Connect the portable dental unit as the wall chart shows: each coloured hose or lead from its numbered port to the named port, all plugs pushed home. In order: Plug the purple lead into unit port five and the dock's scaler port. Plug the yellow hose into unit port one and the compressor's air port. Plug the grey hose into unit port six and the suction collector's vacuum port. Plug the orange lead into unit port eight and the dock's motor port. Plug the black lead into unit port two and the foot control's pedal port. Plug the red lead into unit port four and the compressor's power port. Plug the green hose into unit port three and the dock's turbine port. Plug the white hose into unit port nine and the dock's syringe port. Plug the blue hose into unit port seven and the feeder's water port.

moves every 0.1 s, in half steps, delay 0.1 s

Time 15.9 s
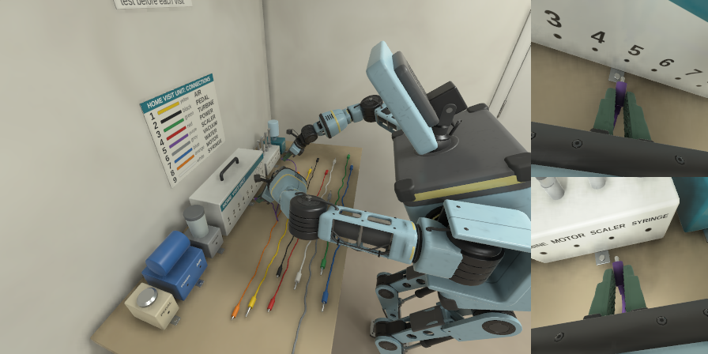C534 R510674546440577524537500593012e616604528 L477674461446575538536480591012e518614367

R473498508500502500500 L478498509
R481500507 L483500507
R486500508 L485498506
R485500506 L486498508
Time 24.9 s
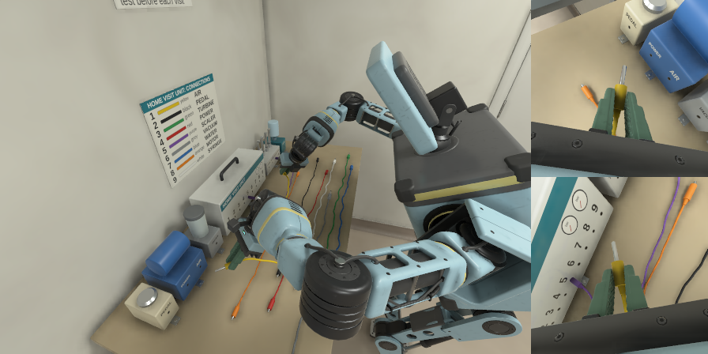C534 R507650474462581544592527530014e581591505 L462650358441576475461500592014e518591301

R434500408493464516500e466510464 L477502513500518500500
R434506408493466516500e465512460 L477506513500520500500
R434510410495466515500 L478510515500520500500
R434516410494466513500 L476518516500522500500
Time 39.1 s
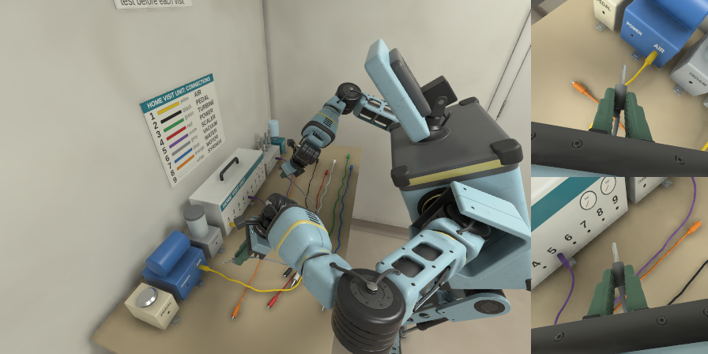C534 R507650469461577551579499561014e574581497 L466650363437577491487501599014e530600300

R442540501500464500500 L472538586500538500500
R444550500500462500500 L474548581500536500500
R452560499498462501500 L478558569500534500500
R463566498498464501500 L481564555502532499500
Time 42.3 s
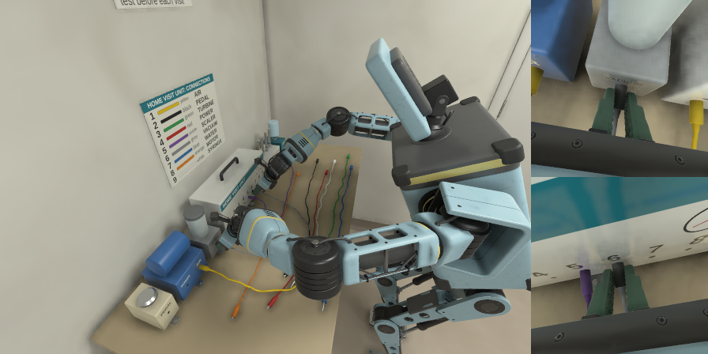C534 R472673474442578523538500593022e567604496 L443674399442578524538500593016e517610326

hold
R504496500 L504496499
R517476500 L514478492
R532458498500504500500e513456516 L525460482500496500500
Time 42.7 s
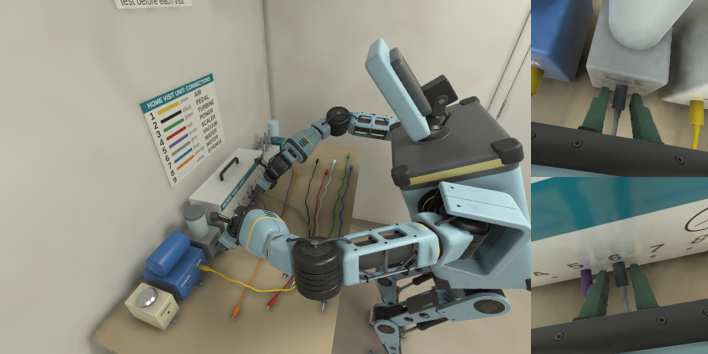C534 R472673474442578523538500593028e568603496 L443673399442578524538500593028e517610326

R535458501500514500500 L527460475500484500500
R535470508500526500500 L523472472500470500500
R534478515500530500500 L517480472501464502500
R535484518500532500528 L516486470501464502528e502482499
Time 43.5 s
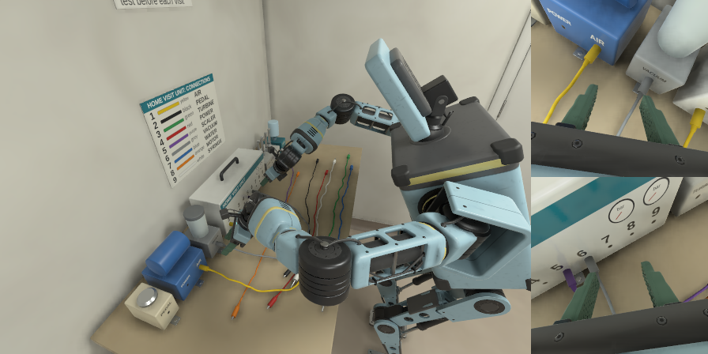C534 R487662478452578541565500576056e571591499 L452663388437577502503500600056e519603320

R540496530500536500500 L515498462500464500500
R540496531502536499500 L514498460498464501500
R541498533502536499500 L512500461498466501500
R539500534500536500500e503494503 L509500462500468500500
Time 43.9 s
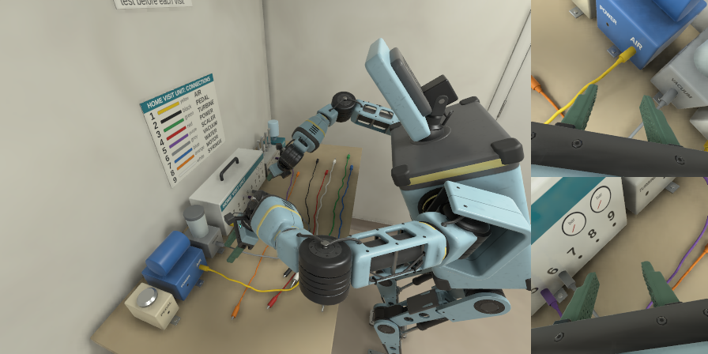C534 R496661484465578552583500556056e572590500 L455662379438577484475500597056e519603320

R539502534500536500500 L509502462500468500500
R539502534502534499500 L509502462500466500500
R537502535502536499500 L509502462500466500500e498494507
R535506535500536500500 L507504463498466501500e498496507
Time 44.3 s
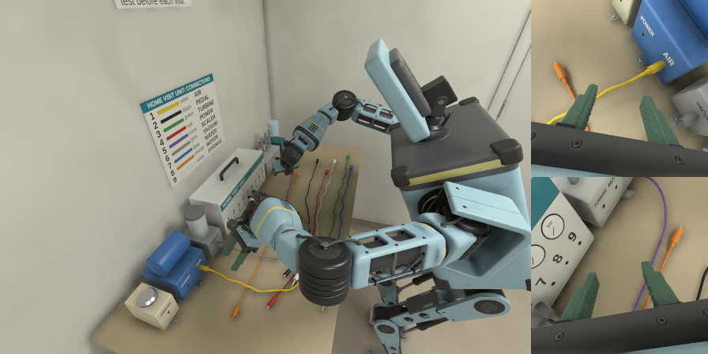C534 R506660493482577561596500528056e574589502 L458663370445577467449500586056e519604320

R535508535500536500500 L509504462498466501500
R537512535500536500500 L511508461500466500500
R535512534500534500500 L511508461500464500500
R534514532502532499500 L511512463500464500500
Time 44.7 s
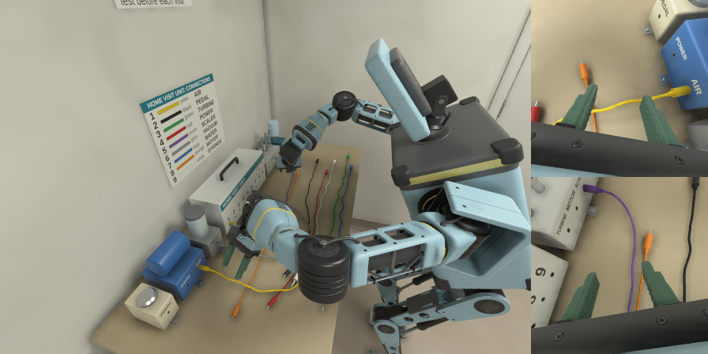C534 R514662501500577564600500500056e575591505 L460664361456577454428500569056e519604321

R533514528502532499500 L514512464500464500500
R530514527500532500500e504508509 L514512464498466501500
R529518525500528500500 L516514464498468501500
R528518523500524500500 L517516467500472500500
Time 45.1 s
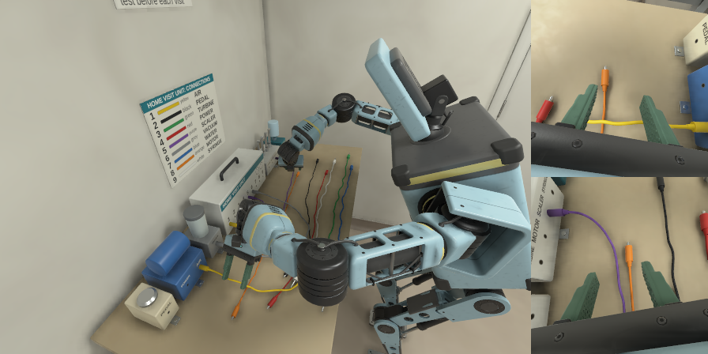C534 R520665506513577563598500479056e575593508 L462666354468577445413500550056e518606321

R518512514500514500500 L509510479500484500500
hold
hold
hold
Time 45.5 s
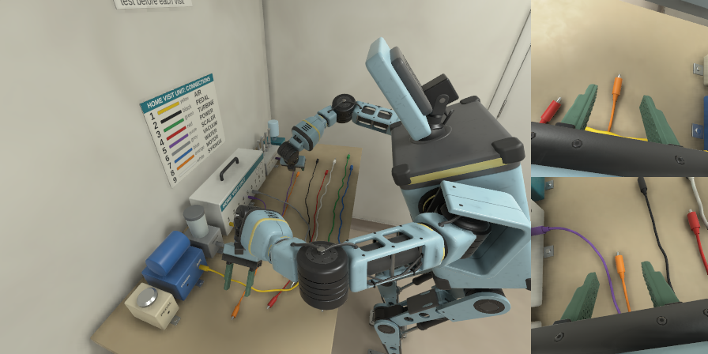C534 R525668510522577560594500465056e576595510 L464668349478577440406500535056e519608320

R504520520499500498466 L494520485500500500466
R508540538 L489538472
R509548535 L490546474
R505540519501498502500 L492542486
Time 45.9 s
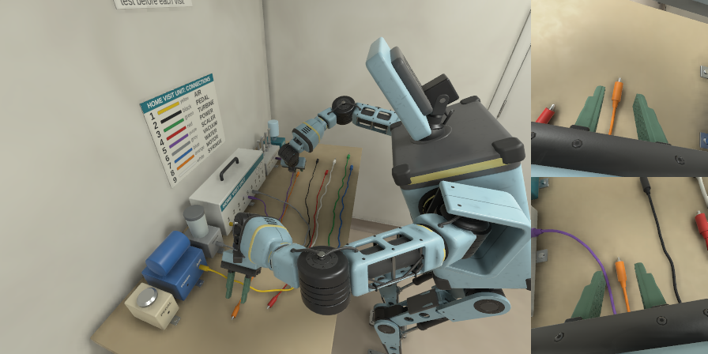C534 R526673515523577560594499465032e577598511 L463674345478577440406500535031e519610319

R504536509 L496538491
R501530504500500500500e494512496 L499530496
R499522503 L500520500e496504506
R500512500 L500514500
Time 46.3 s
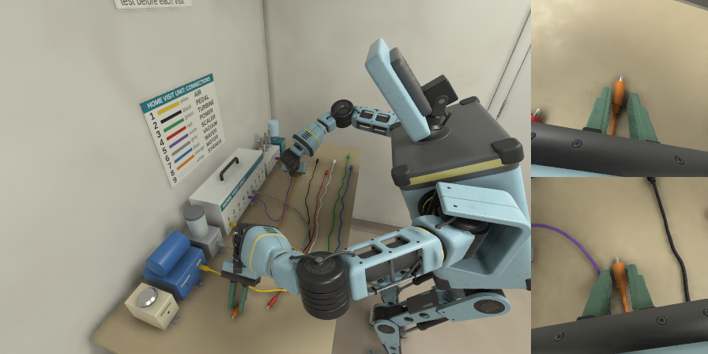C534 R527681517522576560594500465022e577602512 L462682343478577440406500535022e519614319

R500504500
hold
hold
R500504500500500500478 L502504499500500500478
hold
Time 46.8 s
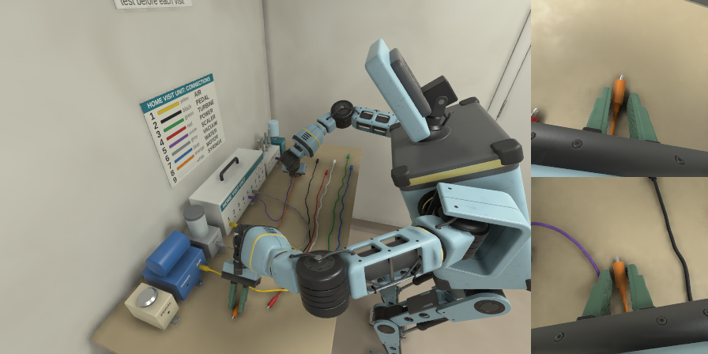C534 R527681517522576560594500465022e577602512 L462682343477576440406500535022e518614320

hold
hold
hold
hold
R497476499 L498474507
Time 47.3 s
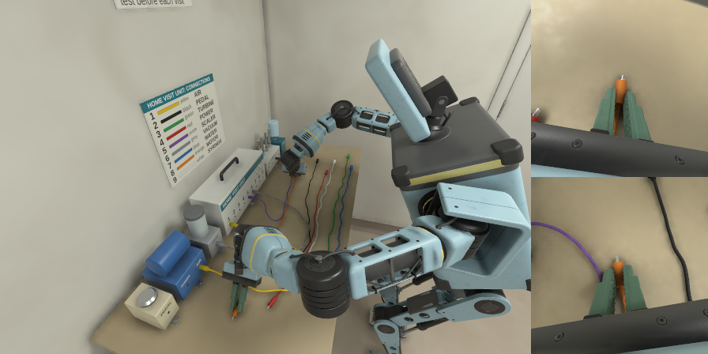C534 R527681517522576561594500465012e577602512 L463682343477576440406500535012e519614319

R497446499499496498500 L502446516502502499500
R496438500500484500500 L505440524504508500500
R494446500500470500500 L507448529505514502500
R490452502500464500500 L506452538505516502500
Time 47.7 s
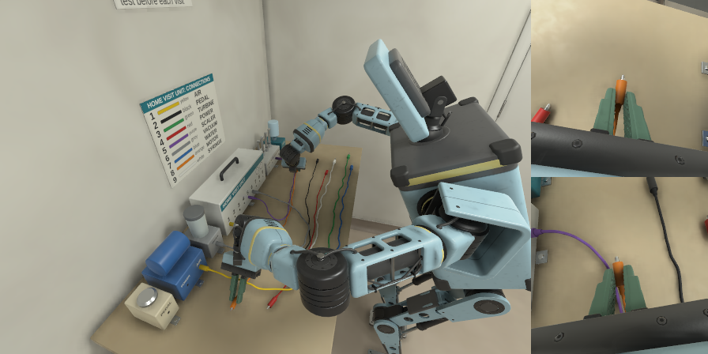C534 R526673517519576562596500471012e579597514 L463674346475577442407499538012e519610318

R489454504500464500500e525458514 L508456548507518502500
R489456504500466500500 L510456563508522503500
R490454506500466500500 L514456574510524505500e498476512
R488458509500466500500 L517460586512526504500e495476521
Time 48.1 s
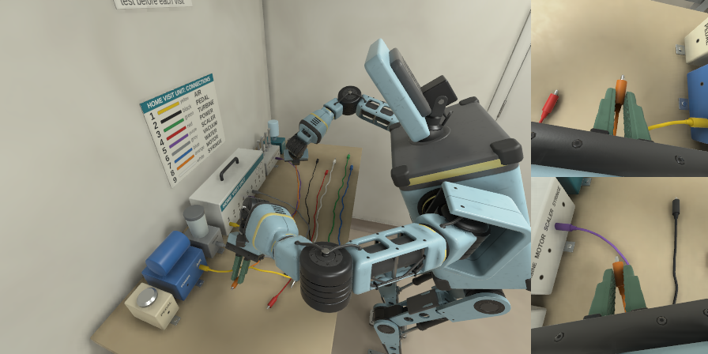C534 R524662518502576564600500497012e585588517 L465663357466580450414495551012e519605318

R487462511500468500500e533494530 L518464594512528504500e494478528
R487468511500472500500e531502531 L518468600513530506500
R490478513500476500500e525496520 L521476603513530506500
R487476511500480500500 L521478603513530506500
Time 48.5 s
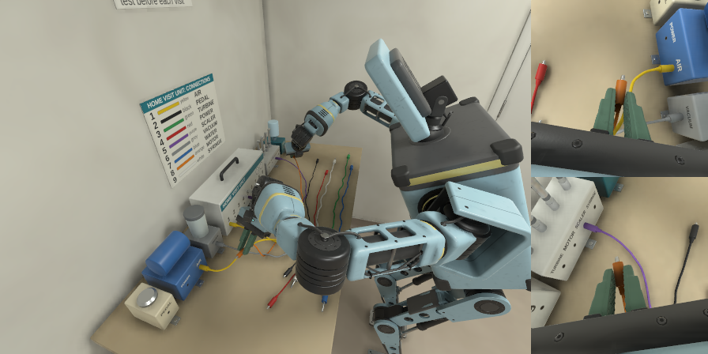C534 R521654520486577563598500522012e592586523 L469655378454582466427486567012e518600324

R490480513500482500500 L521484603512530504500
R490486513500484500500 L520488606512528504500
R491490514500484500500 L523490607513528506500e493498548
R491492514500486500500 L523492607513530506500e496492549
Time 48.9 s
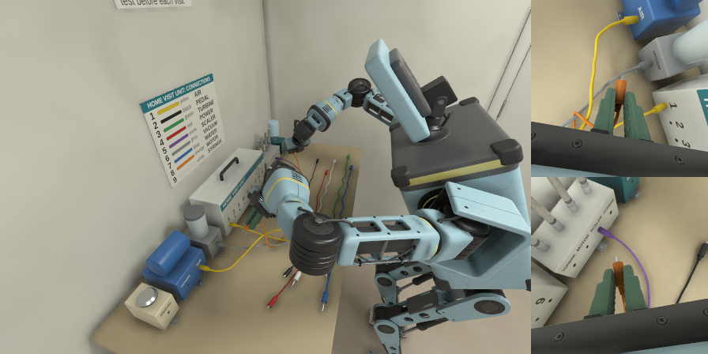C534 R519650523477577560593500536012e596584526 L474651401445582485444477580012e516599334

R491494514500486500500 L523494607513530506500
R490498513500486500500 L523498607513530506500
R491502514501486502500 L523500607513530506500
R491504514501486502500 L522504605512530504500
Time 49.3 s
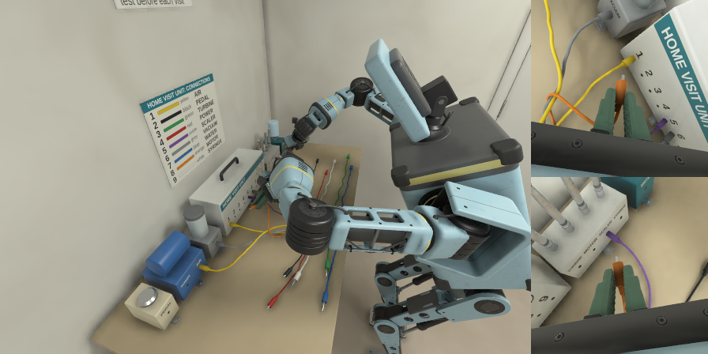C534 R517648526471577557589500546012e599584528 L479650425440580506465467587012e515599345

R490508513500486500500 L523506607513530506500
R488510513500484500500 L525508606513530506500e504510554
R488514513500482500500 L524512604513530506500
R486518514500478500500 L522518605513530506500
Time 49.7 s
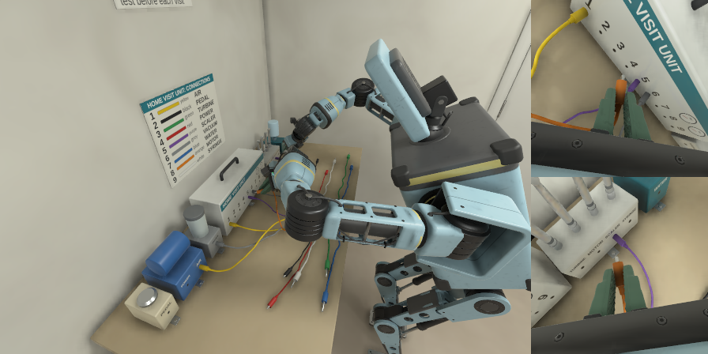C534 R514650529464576554583500556012e602586530 L484651448441576527486458590012e515602358

R486524514500476500500 L521526603512530504500
R485530512500472500500 L519530602513530506500
R484536513500468500500 L518536594511528506500
R482540509500464500500e517542521 L514540580510526505500
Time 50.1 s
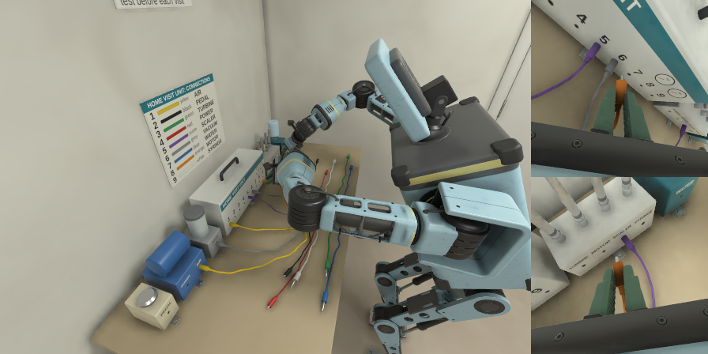C534 R511655532455576546571500570012e605589534 L488656472447571547508450586012e518609370

R485542506500464500500e520544522 L509542565510522505500e513532538
R487542505500464500500e517534517 L503544551508520503500
R484542504498464501500e511524511 L501544540508516503500
R486548503498474501500 L496548527505512502500
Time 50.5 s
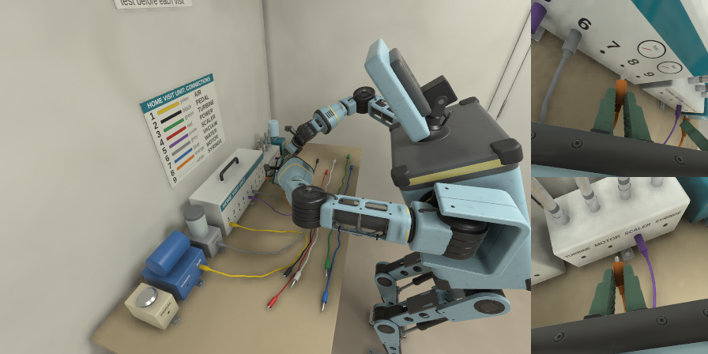C534 R508663533446577534553499585012e608597538 L491663486453566559523445580012e521616379

R486544503500484500500 L492546518503508501500
R492528501500492500500 L492528507
hold
hold
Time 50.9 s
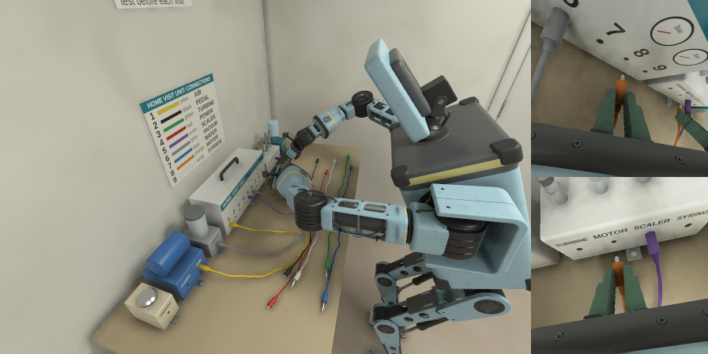C534 R505673534440577524537500593012e608602538 L490674492457563565530443576012e523623382

hold
L500500500
hold
R493500503 L493500503501502502500
R483502507 L483500507501504502500
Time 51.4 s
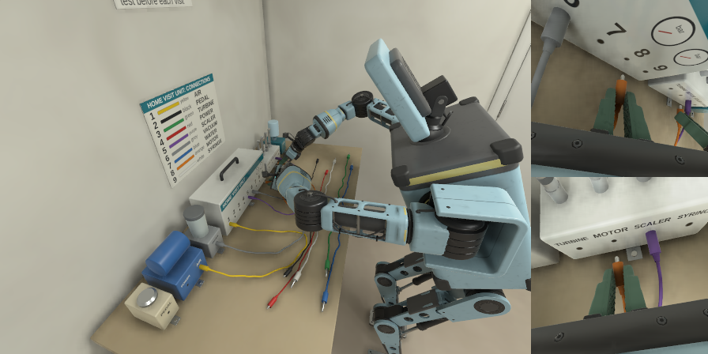C534 R505673534440577524537500593012e608602538 L490673491457563564530443576012e523623382

R479502506 L480500508
R481502507500502500500 L481500507500502500500
R483500507 L483498507
R486500508 L485500506
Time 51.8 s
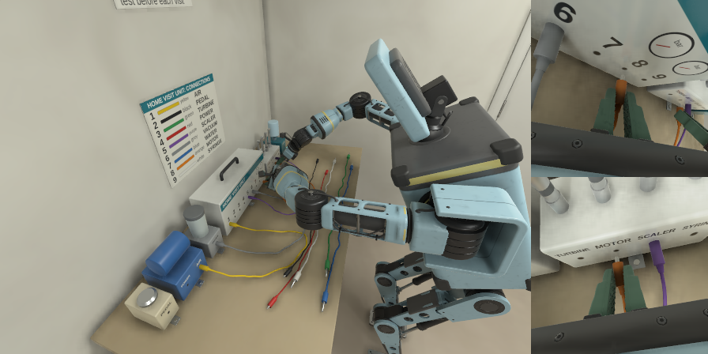C534 R501673536440577524537500593012e604602537 L486673493458563566532443575012e523623384

R485500506 L485500506
R483500507 L483500507
R480502508 L480500510
R476502510 L477502511
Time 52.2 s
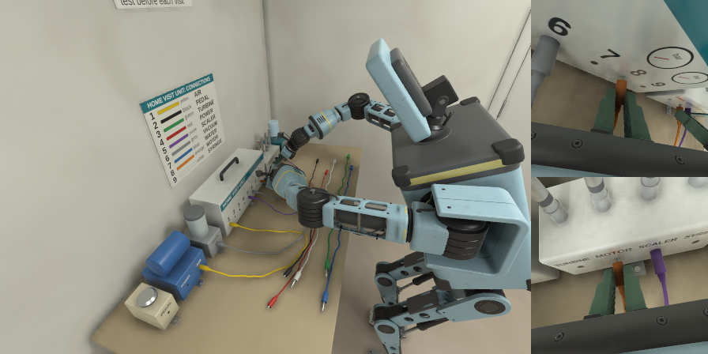C534 R498673537441577524538500593012e602603535 L483673494458563565532443575012e525623386

R476502510 L477502511
hold
R483502507
hold
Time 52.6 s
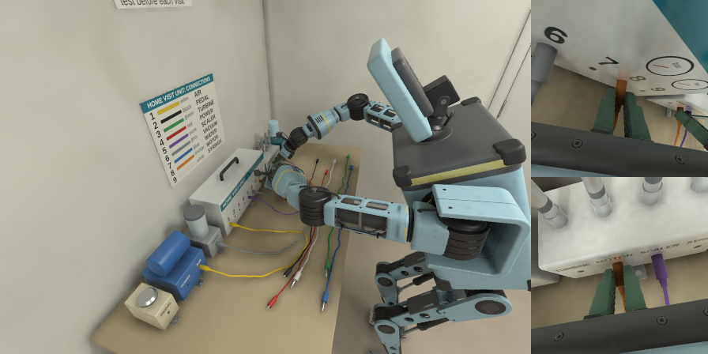C534 R497673537441577524538500593012e600603534 L482673495459564565532443576012e526623387

hold
R487502505501500502500 L489500504
R494500502500500500514 L496500501500500500510
R497500499 L497500499
L497500499
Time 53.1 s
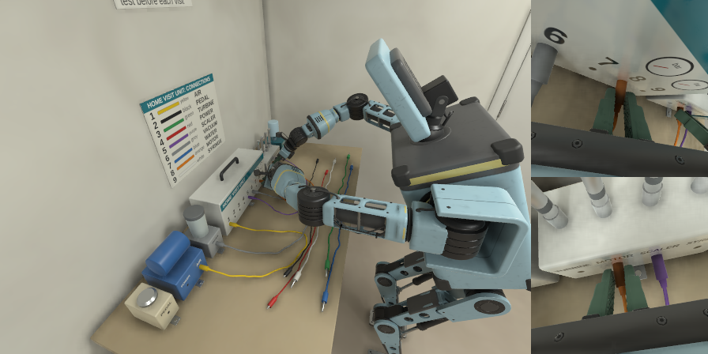C534 R497673537442578524538500593014e601603535 L482673495459564565532443576013e525623387

L502500499
R502498499
R512486497 L506488487
R526466494e529472512 L514470469500498500500
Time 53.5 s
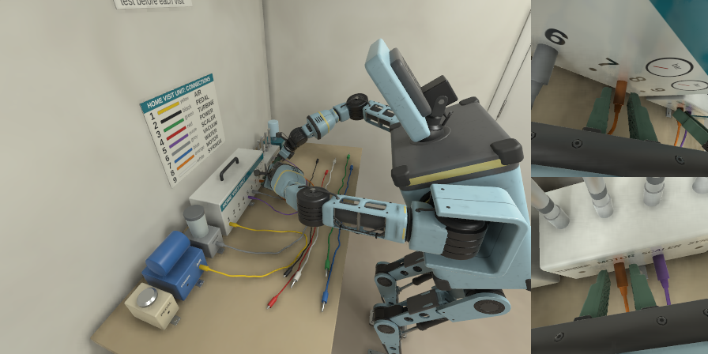C534 R497673537441578524538500593026e601603535 L482673494459564565532443576022e525623387

R534458493500510500500 L518460454497490499500
R539468495500524500500 L518468448492480497500e483462462
R539476500500534500500 L514476443490474495500
R538482504500536500530 L514482438487472494534
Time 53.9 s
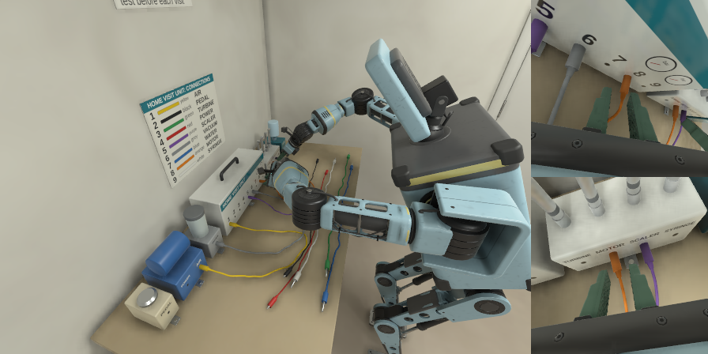C534 R505665536445577531549500587026e606598537 L486666484453566558523445581022e520617378

R539484502500536500500 L513486430487470494500
R544486502500536500500 L515486423487468494500
R543490505502536499500 L513488419487466494500
R541494505502534499500 L512492420485466495500
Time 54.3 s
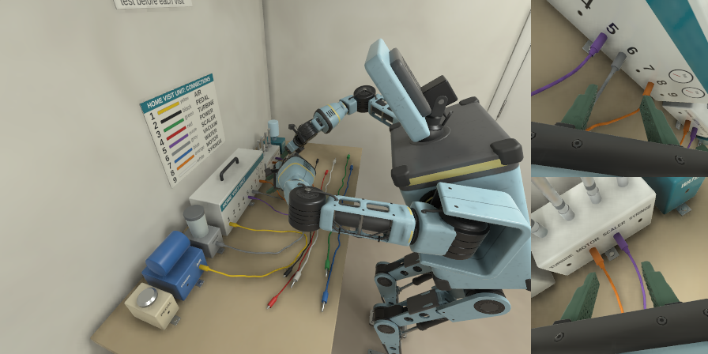C534 R513662536453577543568500573056e608595537 L488663470446572543504452587056e518611371

R540496504500532500500 L510496416485466495500e496472478
R539498506500530500500 L510498416486466492500
R537500507500530500500e499488496 L508498415484466493500
R535500506500528500500e499488496 L508500415484466493500
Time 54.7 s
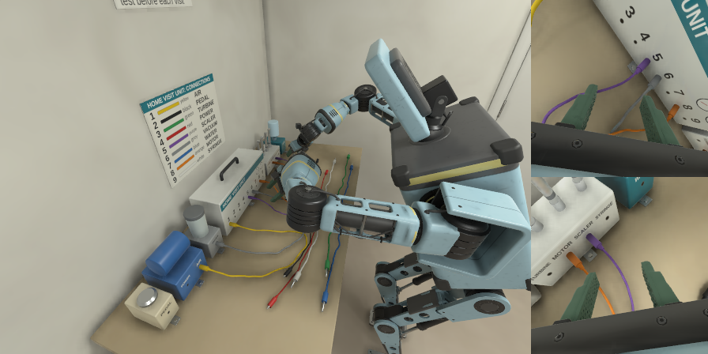C534 R523661538467577555586500552056e609594537 L491661450441579518477462590056e517606366

R534498504499526498500e499494498 L507500414485464495500
R535502506499526498500e500500500 L508502415485464495500
R531502507500526500500 L506502416484466493500
R531504507500526500500 L505504414484466493500
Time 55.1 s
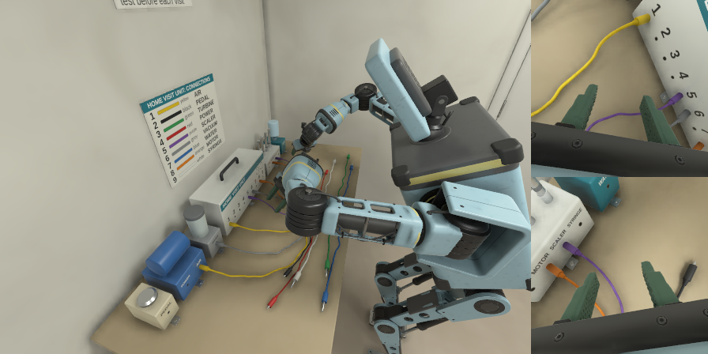C534 R529661539477577560594500535056e609593537 L493661434442581497456471585056e516603361

R530502505502524499500 L505504414486466492500
R532504505502524499500 L505506414484466493500e497494471
R535506506500526500500 L506506416485466495500e501478480
R535506508500528500500 L505506419485466495500e504462483
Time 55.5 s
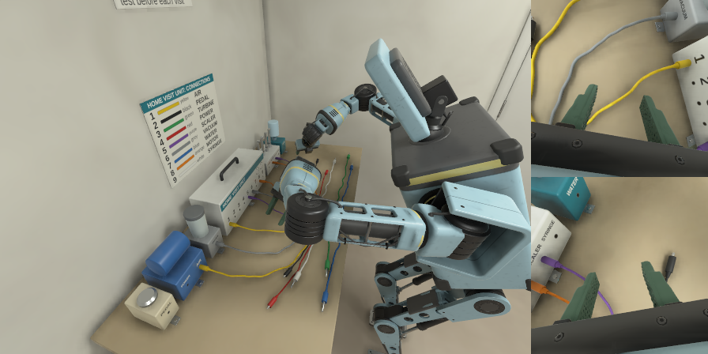C534 R537662540491577564599500514056e609594537 L494662413451582472432484572056e515603354

R535508508500528500500 L505508419485464495500e506456483
R538510504500530500500e500500500 L506512416487464494500e505468481
R541512505500534500500e501506502 L505512421487466494500e502486473
R543514505499534498500 L507514426486470492500e503488480
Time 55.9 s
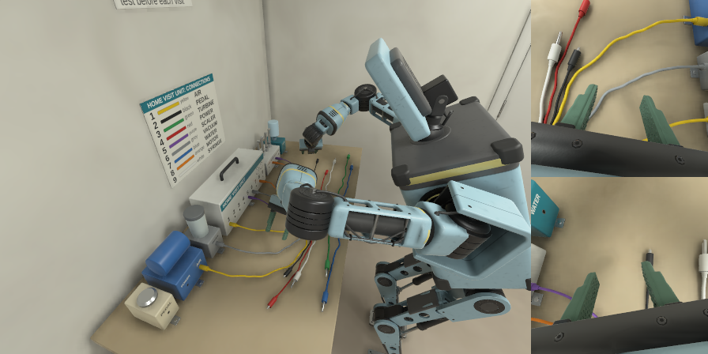C534 R546664542505577564600500492056e609594537 L495664395464580452415493552056e516595349

R545516504500534500500 L508516432489472494500e502490484
R544520502500532500500 L508520443490476497500e500500478
R532516500499522498500 L506516461493486498500
R513504501 L502506484
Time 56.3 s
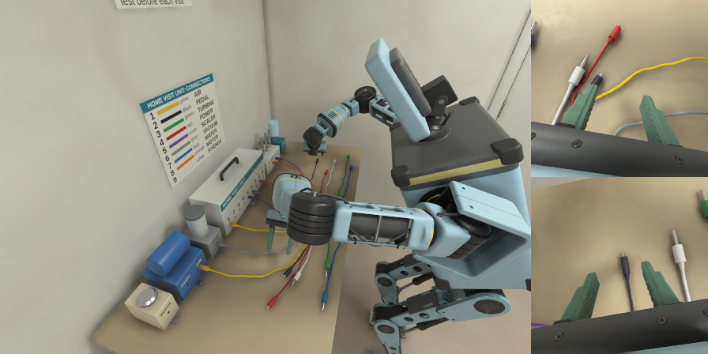C534 R555668543521577561595500468056e610597538 L497668381477577440406499535056e516594345

hold
hold
L502498499
L510490498500512500500
